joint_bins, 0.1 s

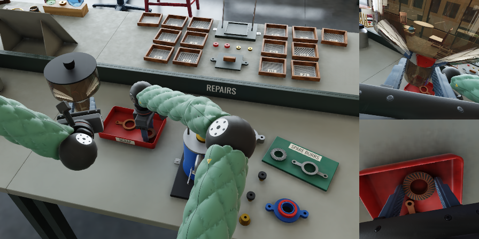R joints 103 5 -122 70 -65 66 -38, 900 110 19, 0 0 -100, -100 -7 0, 57. L joints 133 36 -121 137 -137 109 -58, 668 182 371, 86 48 -16, 49 -87 0, 47. Torso joints 506. Base. Camera 103 -318 1016, 65 24 -72, 31 -95 -4

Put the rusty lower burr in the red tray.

128 128 128 128 128 128 128 167 128 128 128 128 128 128 128 87 128 128 128 128
